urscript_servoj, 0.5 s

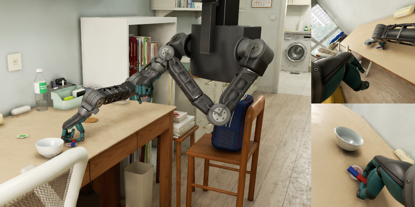R joints 46 15 -37 60 8 -68 51, 720 -223 -1, 0 2 -100, 91 -41 -1, 9, tips 17 25 106, 19 55 108, 6 43 74, -10 40 66. L joints 30 -7 -43 115 -11 -115 38, 458 -36 196, 0 0 -100, -100 0 0, 17, tips 15 -24 124, 15 -69 125, 6 -44 74, -10 -41 66. Torso joints 280. Base. Camera 1408 1173 579, -62 -74 -25, -77 64 1
servoj([0.7979, 0.2615, -0.6503, 1.0467, 0.1459, -1.1866, 0.8896]) # right
rq_move(231) # right
set_thumb([0.017, 0.025, 0.106]) # right
set_index([0.019, 0.055, 0.108]) # right
set_middle([0.006, 0.043, 0.074]) # right
set_ring([-0.010, 0.040, 0.066]) # right
servoj([0.5301, -0.1254, -0.7478, 2.0155, -0.1885, -2.0087, 0.6599]) # left
rq_move(209) # left
set_thumb([0.015, -0.024, 0.124]) # left
set_index([0.015, -0.069, 0.125]) # left
set_middle([0.006, -0.044, 0.074]) # left
set_ring([-0.010, -0.041, 0.066]) # left
set_torso([0.280])
set_base([0.000, 0.000, 0.0000])

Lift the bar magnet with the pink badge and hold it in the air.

servoj([0.8139, 0.2816, -0.6728, 1.0704, 0.1738, -1.2091, 0.8971]) # right
rq_move(255) # right
set_thumb([0.017, 0.035, 0.104]) # right
set_index([0.020, 0.047, 0.104]) # right
set_middle([0.006, 0.044, 0.070]) # right
set_ring([-0.010, 0.040, 0.062]) # right
servoj([0.5307, -0.1259, -0.7477, 2.0147, -0.1884, -2.0084, 0.6599]) # left
rq_move(210) # left
set_index([0.016, -0.070, 0.125]) # left
set_middle([0.007, -0.043, 0.075]) # left
set_base([0.000, 0.000, 0.0001])
